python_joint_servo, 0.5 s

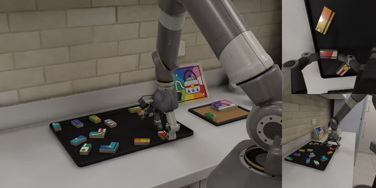R joints -8 32 -41 117 20 47 -33, 492 -215 23, 3 -2 -100, 84 -54 3, 51, tips 0 -38 160, 30 124 157, 0 36 163, -30 123 159. Torso joints 771. Base. Camera -93 733 562, 55 -76 -33, -81 -58 -1
arm.servo_j([-0.134, 0.562, -0.708, 2.037, 0.344, 0.821, -0.570])
arm.gripper.move(0.051)
arm.move_thumb(0.000, -0.038, 0.160)
arm.move_index(0.030, 0.124, 0.157)
arm.move_middle(0.000, 0.036, 0.163)
arm.move_ring(-0.030, 0.123, 0.159)
torso.move(0.771)
base.move(0.000, 0.000, 0.000)

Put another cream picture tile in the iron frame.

arm.servo_j([-0.128, 0.569, -0.700, 2.040, 0.357, 0.809, -0.574])
arm.move_thumb(0.000, -0.039, 0.161)
arm.move_ring(-0.030, 0.125, 0.157)
base.move(0.000, 0.000, -0.001)
